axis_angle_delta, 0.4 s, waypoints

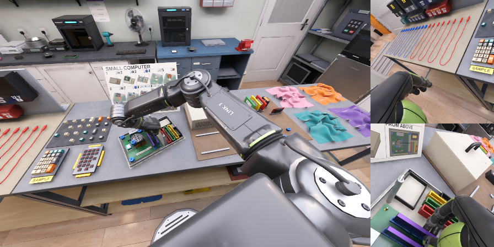R 519 -71 57, 1 5 -100, 11 -99 -5, 3, tips 15 38 124, 24 56 126, 7 56 125, -10 43 56, -22 42 51. L 349 470 219, 0 0 -100, -82 -57 1, 96, tips 15 12 123, 21 -106 124, 4 -106 125, -13 -107 122, -28 -104 102. Base. Head -28 48. Camera 92 -34 570, 59 -32 -74, -47 -88 0

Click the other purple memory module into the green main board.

right position: 0.0 -0.1 -0.7; rotation: 0.98 0.09 -0.17 0.1; gripper: 0.0; thumb: 0.1 1.1 -0.4; index: -0.1 -0.8 -0.3; middle: -0.1 -0.6 -0.2; ring: 0.0 -0.1 0.0; little: 0.1 -0.1 0.1
left position: 0.0 0.0 0.0; rotation: 0.95 -0.30 0.03 0.1
base: 0.0 0.0 0.0
